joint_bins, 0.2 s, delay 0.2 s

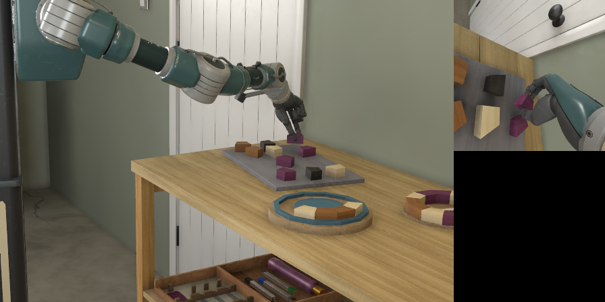R joints 65 0 -71 47 50 -43 -22, 724 124 62, 36 -19 -91, 46 89 0, 27, tips 15 26 124, 24 68 125, 6 68 125, -10 41 57, -22 41 52. Torso joints 798. Base. Camera -103 -1838 565, 29 92 -25, 95 -30 2

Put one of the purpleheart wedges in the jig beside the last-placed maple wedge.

122 153 130 166 114 110 152 33 128 128 128 128 128 128 128 128 128 128 128 128 128 128 128 128 128 128 128
